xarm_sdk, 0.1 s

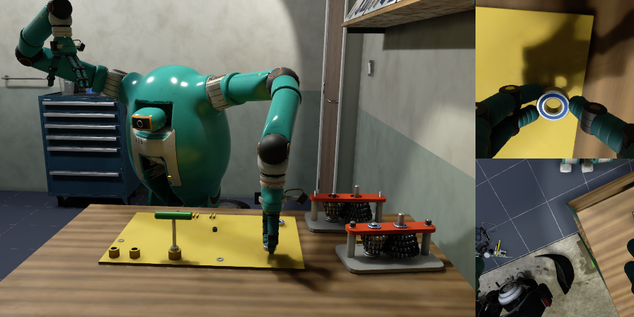R 315 -198 402, 0 0 -100, 0 100 0, 126, tips 0 -75 146, 12 74 147, -12 74 147. L 452 589 56, -1 -1 -100, 91 41 -1, 25, tips 0 21 145, 12 -19 146, -12 -22 147. Base. Camera 1348 933 507, -87 -42 -24, -44 90 1
right.set_servo_cartesian([315.0, -198.0, 401.8, 179.9, 0.0, 180.0])
right.set_gripper_position(850)
right.move_thumb(0.0, -74.9, 145.6)
right.move_index(11.5, 73.6, 146.7)
right.move_middle(-11.5, 73.6, 146.7)
left.set_servo_cartesian([452.3, 588.7, 56.2, -179.4, 0.0, 113.9])
left.set_gripper_position(165)
left.move_thumb(0.0, 21.2, 145.4)
left.move_index(11.5, -19.2, 146.4)
left.move_middle(-11.5, -21.6, 146.6)
base.move(0.0, 0.0, 0.0)

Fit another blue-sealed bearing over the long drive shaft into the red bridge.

right.set_servo_cartesian([314.5, -198.1, 401.9, 179.9, 0.1, 180.0])
left.set_servo_cartesian([406.6, 604.8, 78.2, -179.2, 0.1, 113.9])
left.set_gripper_position(64)
left.move_thumb(0.0, 16.3, 144.2)
left.move_index(11.5, -16.2, 145.4)
left.move_middle(-11.5, -16.7, 145.5)
base.move(-0.1, 0.2, 0.0)
